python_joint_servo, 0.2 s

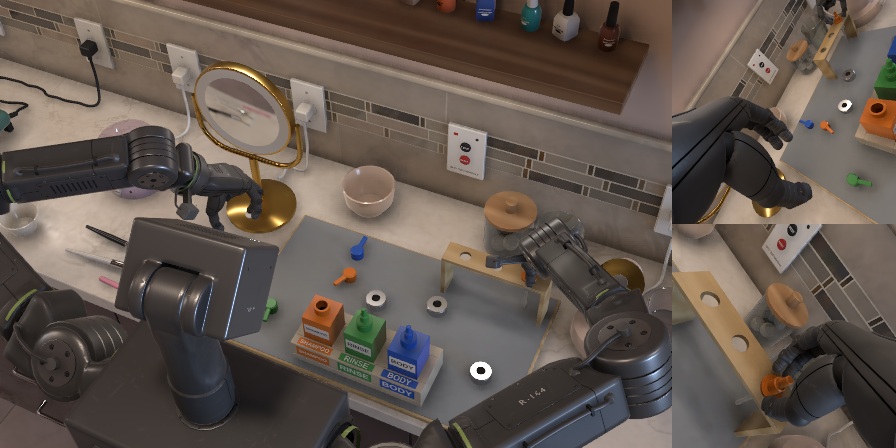R joints 102 41 -122 88 76 -34 38, 625 -191 981, 0 -1 -100, 94 35 0, 25, tips 13 21 104, 20 58 105, 5 59 105, -8 34 56, -18 33 50. L joints 134 75 -122 133 87 -58 30, 424 219 1129, 0 0 -100, -86 50 0, 44, tips 13 -11 105, 20 -67 106, 5 -67 105, -8 -34 56, -18 -33 49. Torso joints 776. Base. Camera -331 -415 2192, 57 34 -75, 46 -89 -6
right.servo_j([1.772, 0.721, -2.125, 1.530, 1.333, -0.592, 0.656])
right.gripper.move(0.025)
right.move_thumb(0.013, 0.021, 0.104)
right.move_index(0.020, 0.058, 0.105)
right.move_middle(0.005, 0.059, 0.105)
right.move_ring(-0.008, 0.034, 0.056)
right.move_little(-0.018, 0.033, 0.050)
left.servo_j([2.337, 1.313, -2.130, 2.329, 1.520, -1.007, 0.526])
left.gripper.move(0.044)
left.move_thumb(0.013, -0.011, 0.105)
left.move_index(0.020, -0.067, 0.106)
left.move_middle(0.005, -0.067, 0.105)
left.move_ring(-0.008, -0.034, 0.056)
left.move_little(-0.018, -0.033, 0.049)
torso.move(0.776)
base.move(0.000, 0.000, 0.000)

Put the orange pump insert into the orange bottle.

right.gripper.move(0.018)
right.move_thumb(0.013, 0.025, 0.104)
right.move_index(0.020, 0.054, 0.105)
right.move_middle(0.005, 0.055, 0.105)
right.move_little(-0.018, 0.032, 0.050)
left.move_thumb(0.013, -0.010, 0.105)
